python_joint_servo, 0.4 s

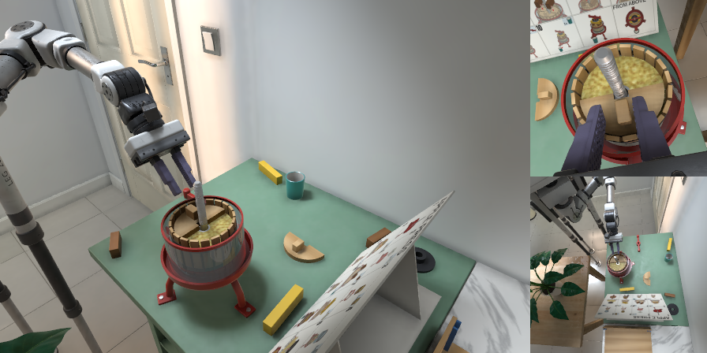R joints -107 104 85 138 78 41 -1, 626 114 252, 58 -34 -74, -50 -86 0, 27. Torso joints 645. Base. Camera 911 -407 646, -19 81 -55, 98 21 -2
arm.servo_j([-1.866, 1.813, 1.484, 2.410, 1.357, 0.718, -0.018])
arm.gripper.move(0.027)
torso.move(0.645)
base.move(0.000, 0.000, 0.000)

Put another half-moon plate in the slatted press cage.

arm.servo_j([-1.892, 1.810, 1.442, 2.410, 1.307, 0.746, 0.012])
